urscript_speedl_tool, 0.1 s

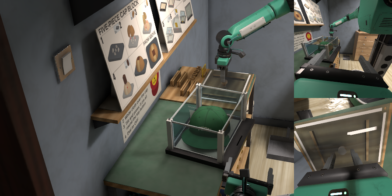R 311 939 1690, 0 100 0, -40 0 -92, 50. L 242 797 863, 33 6 94, 93 14 -33, 110. Base. Camera 1810, -5 52 85, 100 9 0

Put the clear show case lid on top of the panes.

speedl(in_tool([-0.005, -0.005, 0.070, 0.00, 0.00, 0.00]), a=5) # right
rq_move(139) # right
speedl(in_tool([0.000, 0.000, 0.000, 0.00, 0.00, 0.00]), a=5) # left
rq_move(0) # left
set_base([0.000, 0.000, 0.00])
